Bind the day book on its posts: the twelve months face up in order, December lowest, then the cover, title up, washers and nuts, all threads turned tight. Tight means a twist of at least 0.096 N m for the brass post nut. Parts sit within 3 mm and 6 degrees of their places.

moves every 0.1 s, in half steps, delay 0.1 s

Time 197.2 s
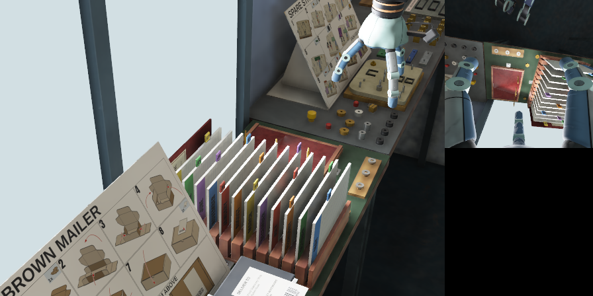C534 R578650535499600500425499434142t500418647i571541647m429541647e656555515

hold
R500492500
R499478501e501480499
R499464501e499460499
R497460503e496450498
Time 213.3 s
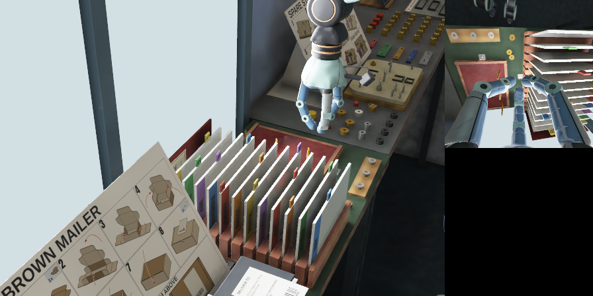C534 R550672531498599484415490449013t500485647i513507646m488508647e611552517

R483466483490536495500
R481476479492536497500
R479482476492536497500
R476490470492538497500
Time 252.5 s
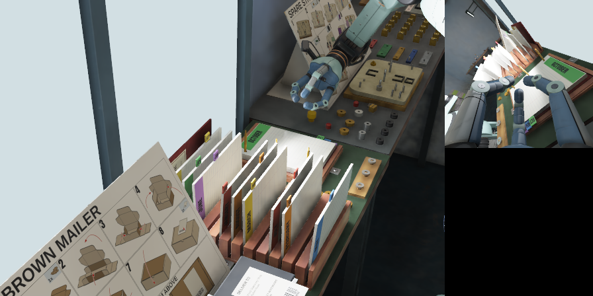C534 R547687585444523420485592537018t500483646i515509646m486509646e605610580

R459456472529478509500
R459458469528478510500
R457460469528478510500
R454462466529478509500
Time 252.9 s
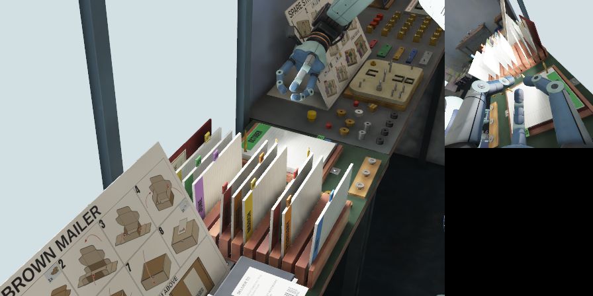C534 R538678578456537419471580552018t500483646i515509646m486509646e599599572

R454466463529478509500
R453472459529476509500
R450476456529478509500
R449478451529478509500
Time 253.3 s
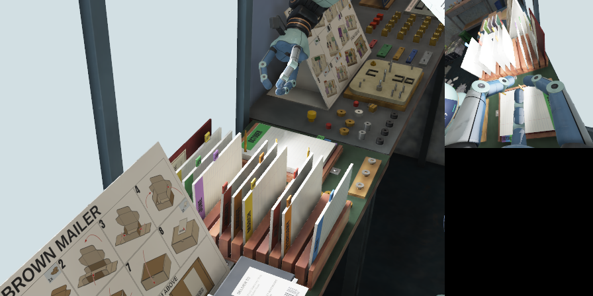C534 R529671570467553422456565562018t500483646i515509646m486509646e594590562

R451482450528478507500
R447486448528478510500
R444488445528478510500
R445490444529478509500
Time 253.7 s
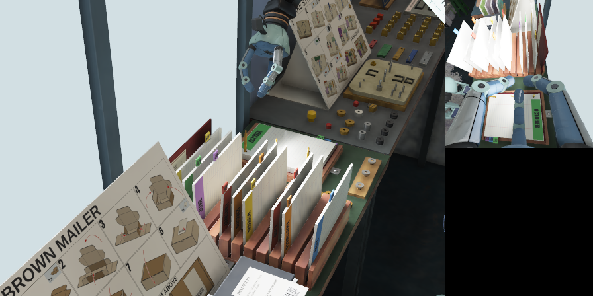C534 R517667559475567430441547566018t500483646i515509646m485509646e588584551

R445492444529478509500
R445492444529478509500
R445492444529478509500
R445492444529478509500
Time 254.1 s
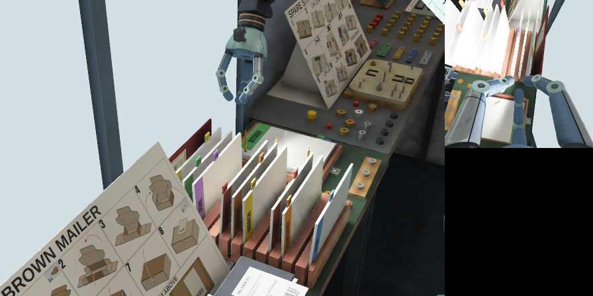C534 R505666547481580443428528563018t500483646i515509646m485509646e583580540

R444496440528478510500
R449512436528478510500
R453528435526480509500
R464536441519484507500
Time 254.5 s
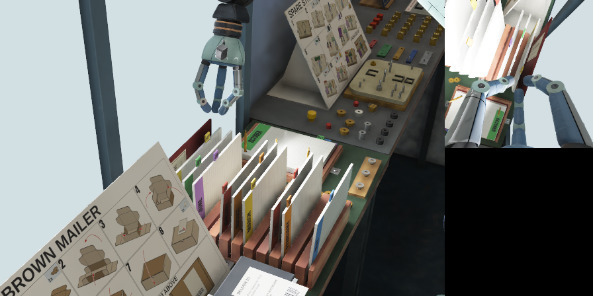C534 R494666534484590459416510554018t500483646i515509646m485509646e578579530

R475538453515490505500
R483530469510494505500
R491518481505496503500
R496510490
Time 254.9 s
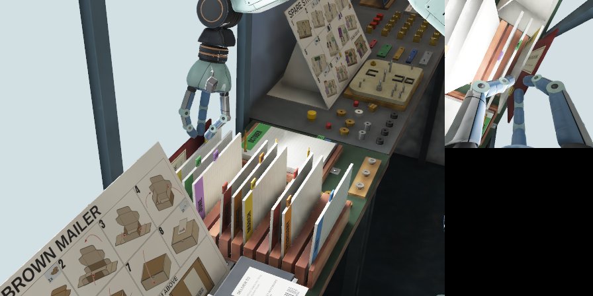C534 R487674524484593468411500546018t500483646i515509646m485509646e574581523

hold
hold
hold
hold
R500510500
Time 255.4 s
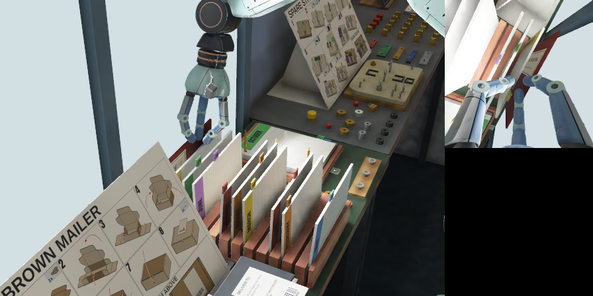C534 R487675523483594469411499546018t500483646i515509646m485509646e574581522

R500522500
R501530501
R501532501t500504500i496498500m503498500
R500528500
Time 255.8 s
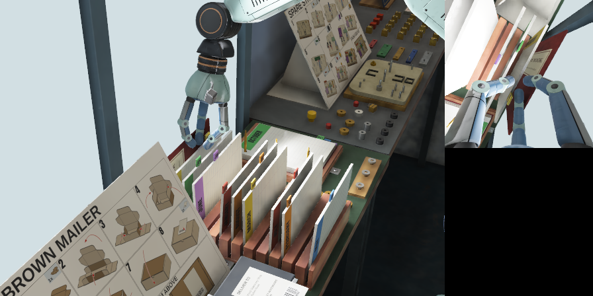C534 R487679523483594469411499546018t500483646i515509646m486509646e573582523

R500520500t500505500i496498500
R500512500t500504500i496498500m503498500
R500506500t500504500i496497500m503498501
Rt500499500i496497500m499501501
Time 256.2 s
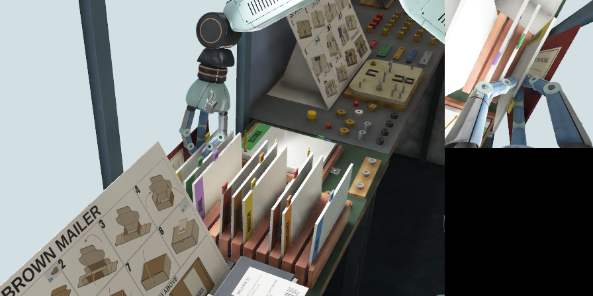C534 R487683523483594469411499546010t500487647i511507647m489506646e571584523

Ri495497500
Rt500506498i495496497m506496497
Rt500516492i485491489m517490489
R499500501t500524486i477485480m527485480
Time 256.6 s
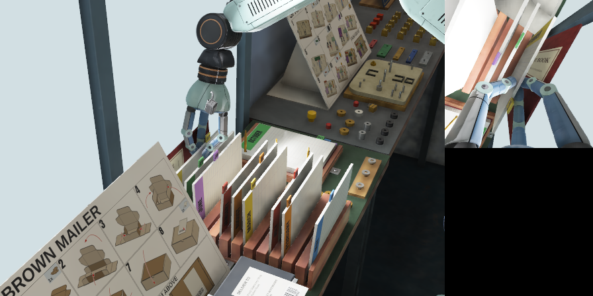C534 R487684523483594469411499546006t500487647i507505647m489506646e571584523

R500488503t500525484i476483478m525484479
R501472504
R504454507m524484479
R506440510i477483479
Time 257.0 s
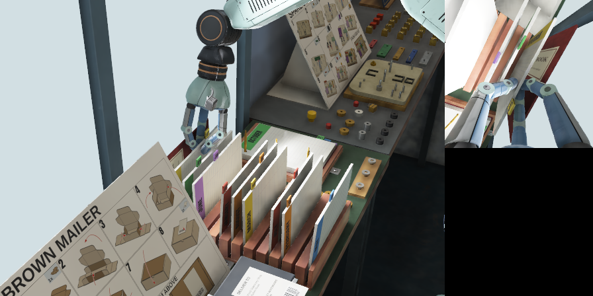C534 R487681523483594469411499546000t500490646i505505645m494505645e572583523

R510428520
R515420529
R519414537t500523485i476484478
R520408541
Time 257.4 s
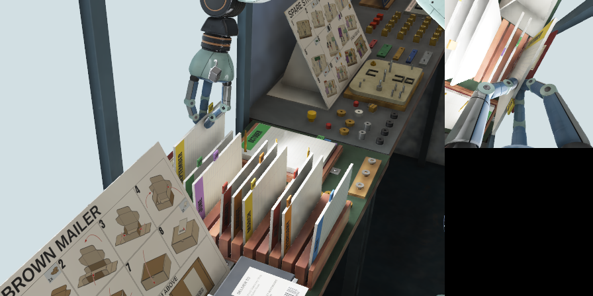C534 R489666527483594469411499546000t500490646i505505645m494505644e578577524

R521404542
R524410543497500497500
R533434543489508494500
R540462542481516493500
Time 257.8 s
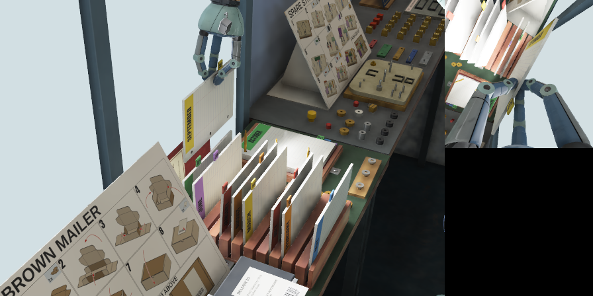C534 R494645537484593468411500546000t500490646i504505645m494505644e584571526

R542488535475518493500
R542506530471520491500
R541514528469522490500
R542514527471522491500
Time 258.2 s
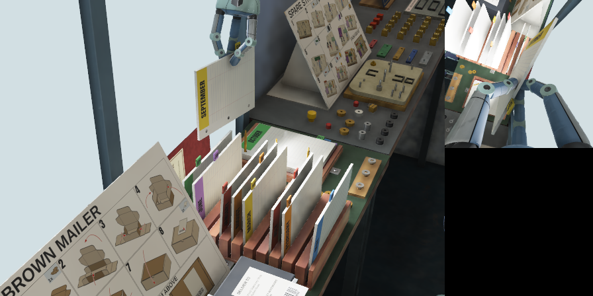C534 R503641544483587454418514556000t500490646i504505645m494505644e588570532

R542514527471520491500
R542512527472520490500
R542514527471522488500
R544514525469522490500
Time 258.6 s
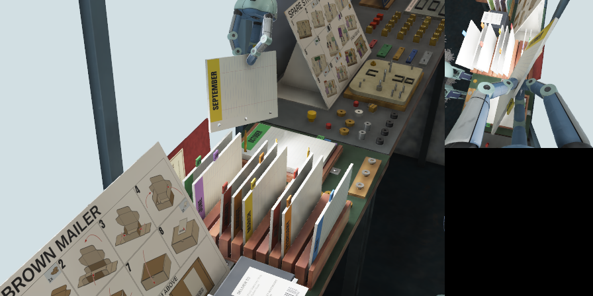C534 R513644550481577439430533563000t500490646i504505645m494505644e592572539

R542514527471520491500
R542512527471520491500
R544514525472520490500
R544514525472520490500
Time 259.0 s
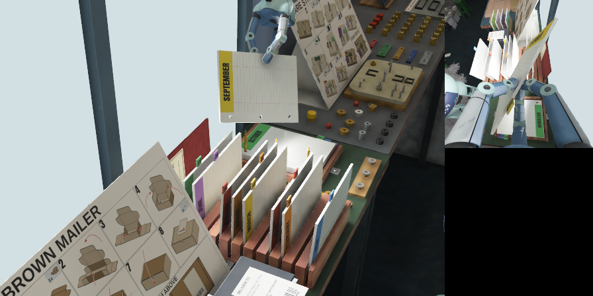C534 R522646555475563426443552564000t500490646i504505645m494505644e595573546

R544514525471522491500
R542514527471522491500
R541520525472520490500
R538526525472520490500
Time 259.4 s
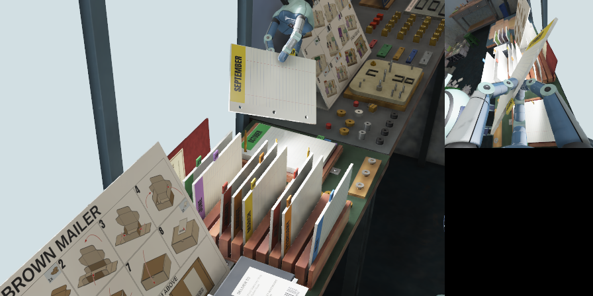C534 R531649561466548419458569559000t500490646i504505645m494505644e599576553

R535532525471520491500
R534538526469520490500
R529546527471522491500
R525554526471522491500
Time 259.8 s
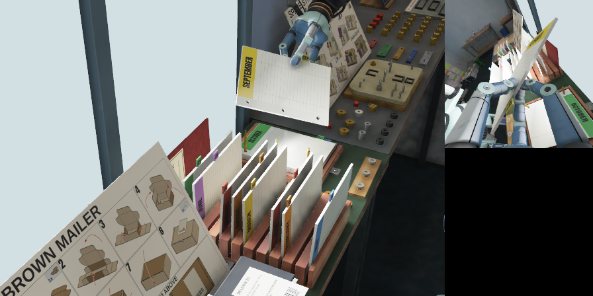C534 R539655567456533416472584547000t500490646i504505645m494505644e602582561

R523562525472520490500
R518568527472520490500
R517572528471522491500
R517574525471522491500
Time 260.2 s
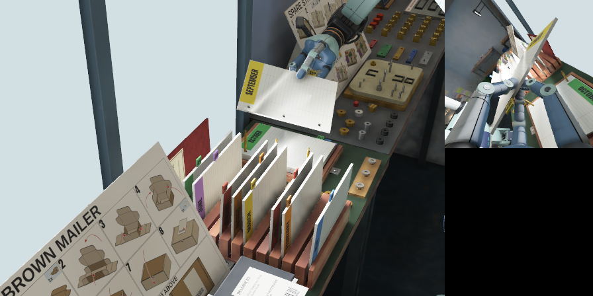C534 R543668573444518419485594531000t500490646i504505645m494505644e604593571

R517576525472522490500
R514572525475520490500
R513562523478518493500
R510550518482514495500
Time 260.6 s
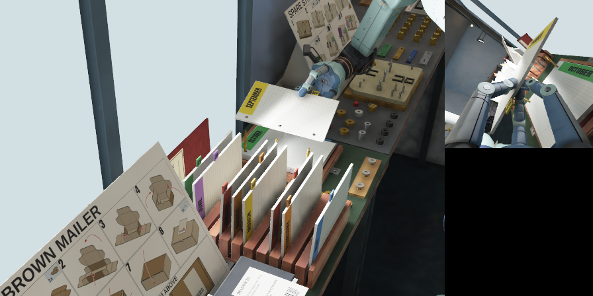C534 R547684579433505426495599512000t500490646i504505645m494505644e606609580

R508534512488510495500
R505522506492506497500
R501510501496504498500
R500502500
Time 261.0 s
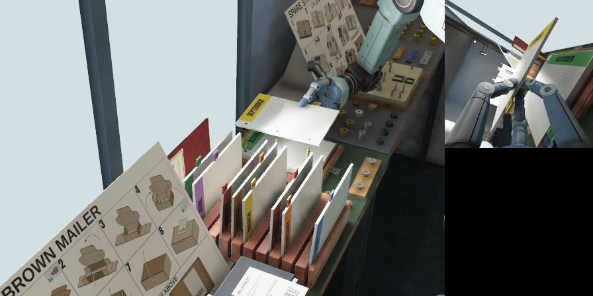C534 R548692582427500432499600501000t500490646i504505645m494505644e608618583

R500500500
hold
hold
R500506500501500501500
R501512501
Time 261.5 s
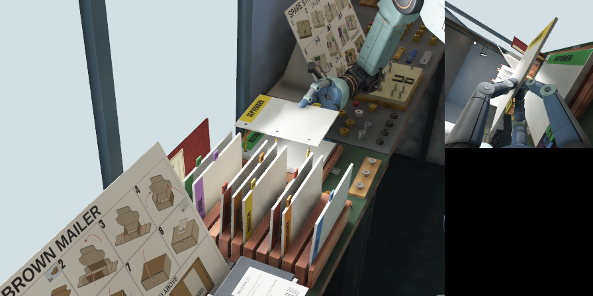C534 R548693582426500432499600501000t500490646i504505645m494505644e608618583

R500512503500500503500
R500510503
R501512501501500501500
R501514499
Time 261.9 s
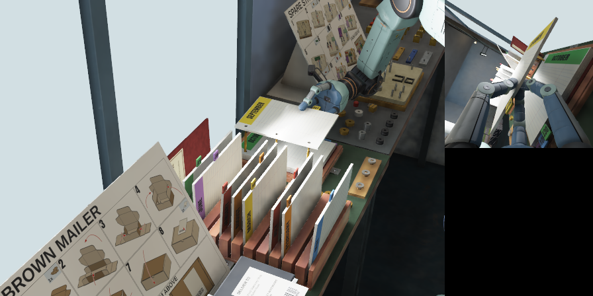C534 R548695583426499432498600501000t500490646i504505645m494505644e608621584

R500514500
R499512501
R499510501
R497510500
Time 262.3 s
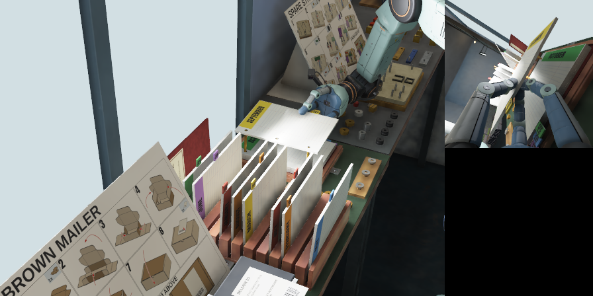C534 R548698583426499432498600501000t500490646i504505645m494505644e608624584

R499510499
R500506497
R503504497
R504504499
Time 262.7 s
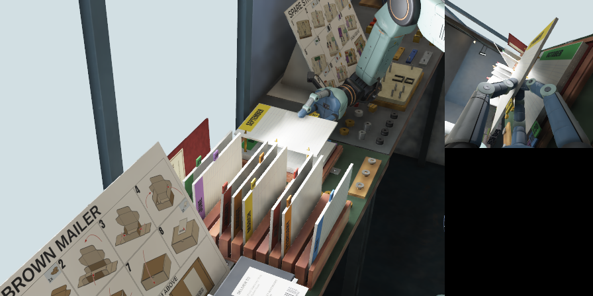C534 R548700583426499432498600502000t500490646i504505645m494505644e608625584

R503506500
R501506501
R500506503
R498504504
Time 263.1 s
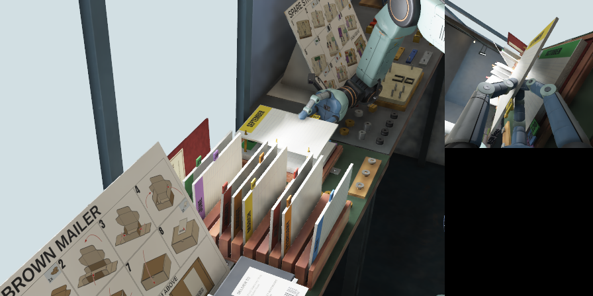C534 R549701583426499432498600502000t500490646i504505645m494505644e608626585

R497504503
R497506500
R499506499
R500506497
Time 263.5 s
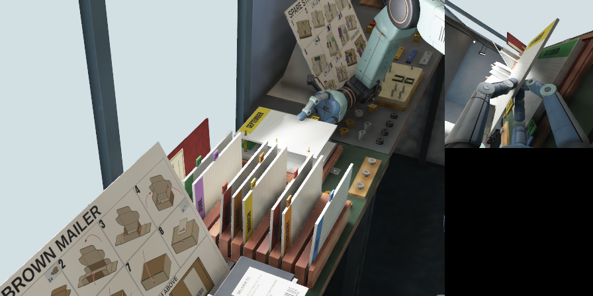C534 R548702583426499432498600502000t500490646i504505645m494505644e608628585

hold
R503500500
hold
hold
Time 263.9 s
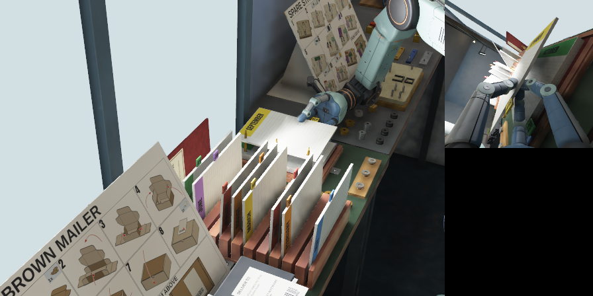C534 R548703583426499432498600502000t500490646i504505645m494505644e608628585

hold
R500504500501500499500t500512494i487491491m513491491
R500506500504500499500t500501500i499500500m501500500
R500508500507500496500t500498500i502501500m498501500
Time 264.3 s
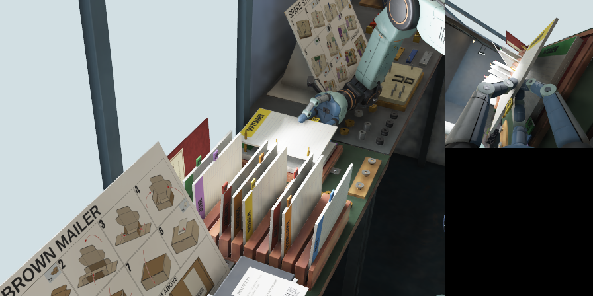C534 R548704583426500432498600502001t500490646i505505645m494505645e608628585

R499508499507500496500t500496500i503502500m497502500
R499506499506500498500t500495499i506503500m495502500
R501506501506500498500t500494500i507502501m495502501
R509502510t500497500i506501501m495501501
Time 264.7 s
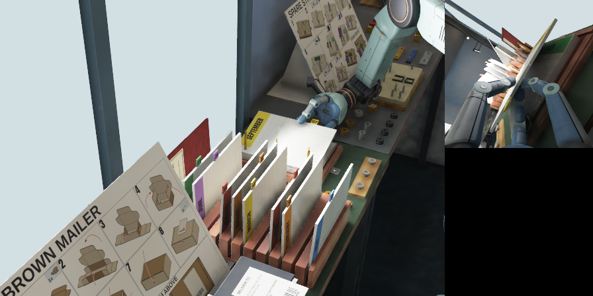C534 R548705583426505433500600507011t500484646i509508646m490508645e608627585

R517498519i504500501m496501501
R524498527
R528496531i502500500
R529490533
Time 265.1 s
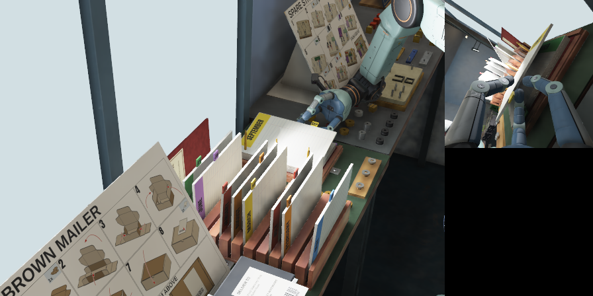C534 R552705587426506433501600508018t500482647i514508647m486509646e610627586

R529480530
R523464520507496502500
R514452504515488505500
R500450484522482507500
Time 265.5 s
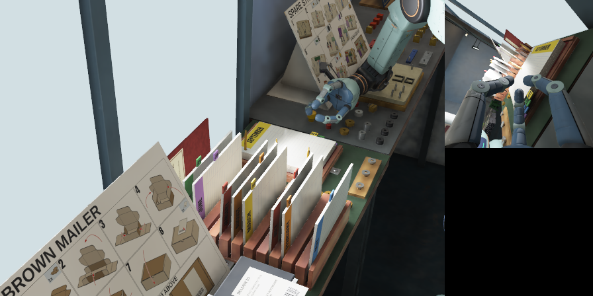C534 R558699592428508431500599512019t500482646i515508646m485509646e615625587

R483456469526478509500
R478458460529476509500
R478458460529476509500
R480456462528478507500
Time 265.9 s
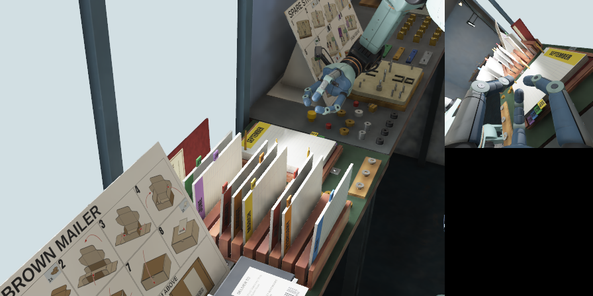C534 R555690585439519423490594531019t500482646i515508646m485509646e611612583

R478456460528478507500
R478456460528476510500
R478458460528476510500
R477460459529476509500
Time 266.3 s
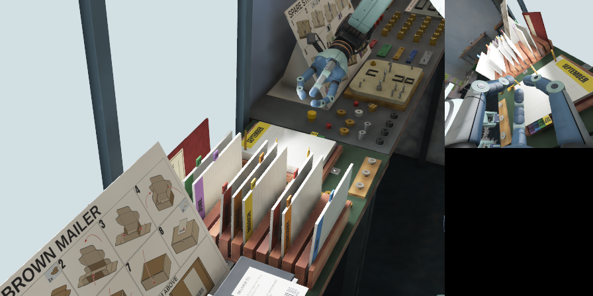C534 R551681576451533419477584548019t500482646i515508646m485509646e606598575

R476462457529478509500
R476464455528478507500
R476468452528476507500
R473472449529476509500
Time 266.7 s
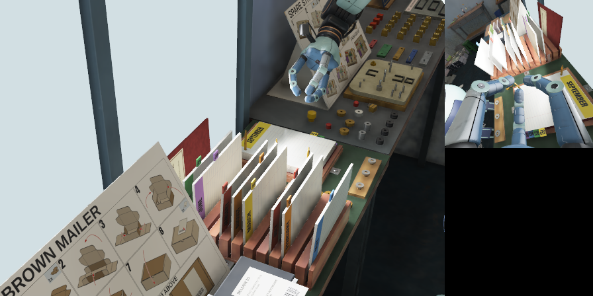C534 R546673566462548421463570560019t500482646i515508646m485509646e602585564

R471476446528478510500
R471480443526478509500
R468482440528478507500
R468486437529476509500
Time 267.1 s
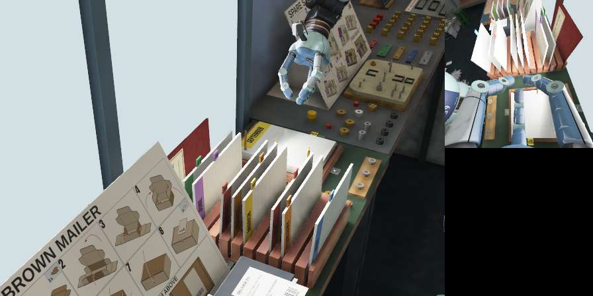C534 R540668554472562427447553566019t500482646i515508646m485509646e600574551

R469488434529476509500
R467490433529478509500
R465490433529478509500
R466490434528478510500
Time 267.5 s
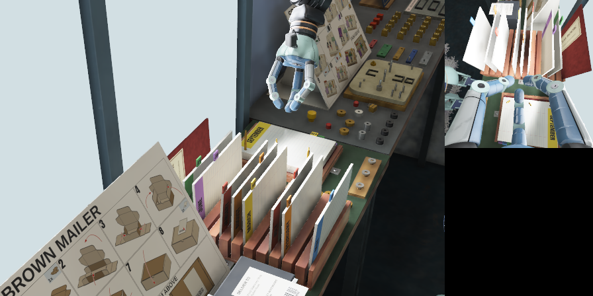C534 R533666540479576438432534565019t500482646i515508646m485509646e599566538

R467492433528478510500
R466494431529478509500
R466496431528478507500
R465510430526478509500
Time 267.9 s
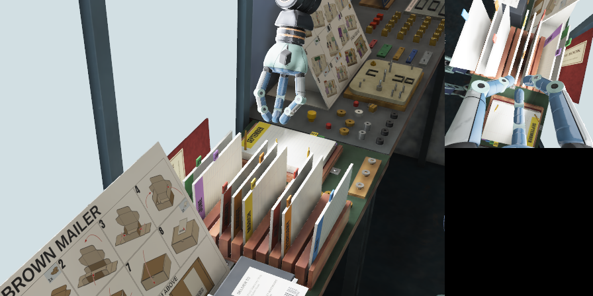C534 R525665525483587453420515558019t500482646i515508646m485509646e599560526

R465528430525480507500
R470538439519484507500
R476538452512490505500
R485528468508494503500
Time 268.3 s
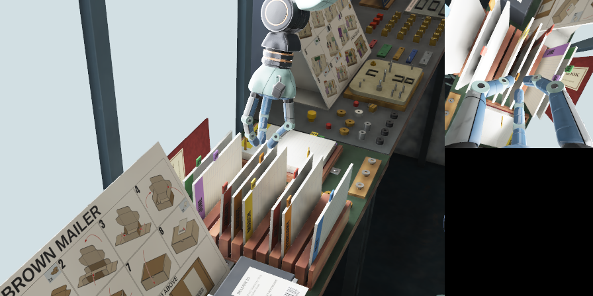C534 R518672511484593466412502548019t500482646i515508646m485509646e596560518

R491518481505496503500
R496510490
hold
R500500500500500500500
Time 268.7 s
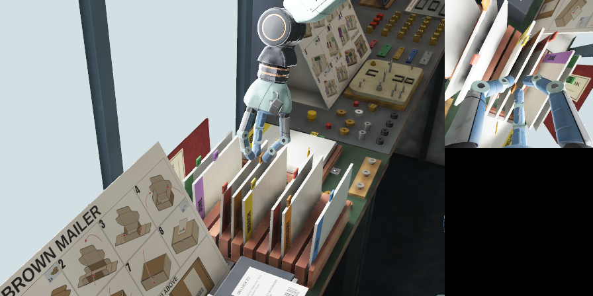C534 R517675507483594469411499546019t500482646i515508646m485509646e593562515

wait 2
R501510501
R500522503
R499530501
R500530500t500505500i496498500m503497500
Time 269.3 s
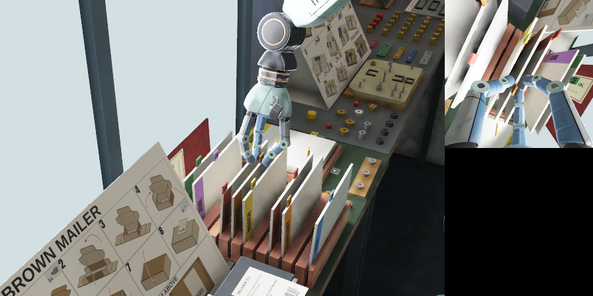C534 R517678507483594469411499546019t500482646i515508646m485509646e592562516

R501528499
R500520500t500505500i496498500m504498500
R500512500t500505500i495498500m504498500
R500506500t500501500i496498500m504498500
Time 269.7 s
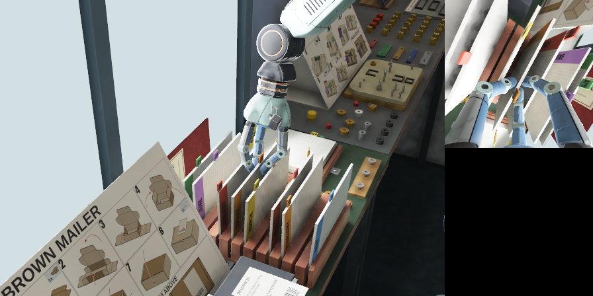C534 R517684507483594469411499546010t500487647i512507647m489507646e589565516

Rt500499500i495497500m499500500
Ri495496500
Ri495496500m498500500
Rt500506498i494495496m507496497
